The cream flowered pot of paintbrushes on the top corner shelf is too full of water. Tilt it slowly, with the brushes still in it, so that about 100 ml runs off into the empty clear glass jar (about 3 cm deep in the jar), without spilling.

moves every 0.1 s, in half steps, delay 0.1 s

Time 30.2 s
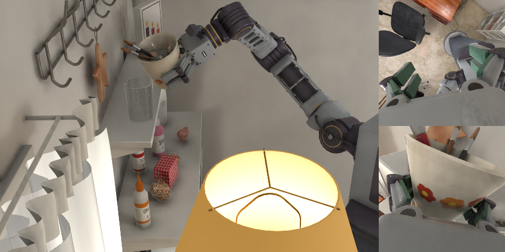C530 R479637552415548480466477591098e564663640 L645643437500600501431500573112e732634453

R504494500
R506494500500500500500
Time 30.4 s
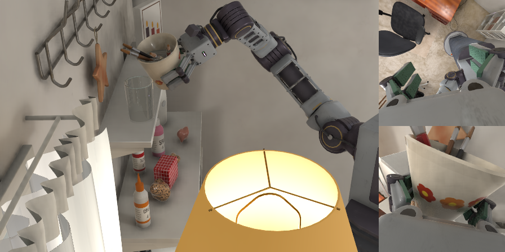C530 R479637551415549480465477591098e564662640 L645643437500600501431500573112e733634453

hold
hold
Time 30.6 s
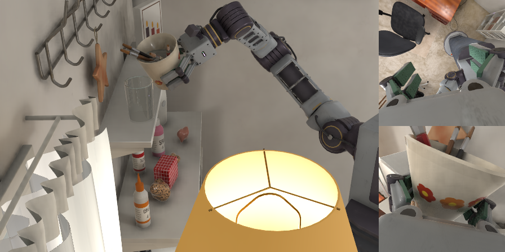C530 R479637551415549480465477591098e564662640 L646643437500600501431500573112e733634453

hold
R506492502
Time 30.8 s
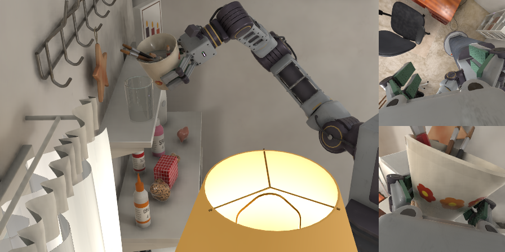C530 R479637551415549480465477591098e564662640 L646643437500600501431500573112e733634453

R508490502
hold
